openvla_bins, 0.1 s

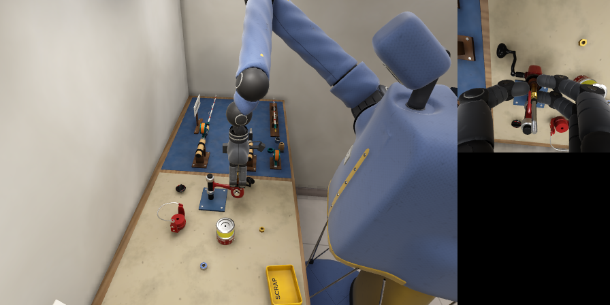R 30 96 970, 0 79 61, -2 61 -79, 9, tips 0 -19 159, 15 14 161, -15 11 160. Camera 781, 0 -79 -61

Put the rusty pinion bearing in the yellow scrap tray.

128 127 127 128 128 128 0 128 128 128 128 128 128 128 128 128
